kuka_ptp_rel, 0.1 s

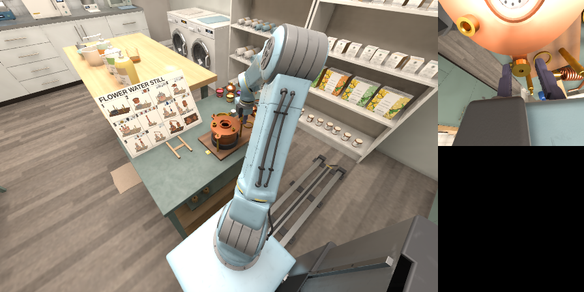R joints 65 27 24 107 -29 57 -119, 384 -347 138, 0 0 -100, 94 -35 0, 37. Torso joints 418. Base. Camera 0 134 643, 51 -43 -75, -65 -76 0

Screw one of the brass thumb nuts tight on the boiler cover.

PTP_REL {A1 1.95, A2 0.77, A3 2.49, A4 -0.49, A5 -1.96, A6 0.70, A7 -10.78}
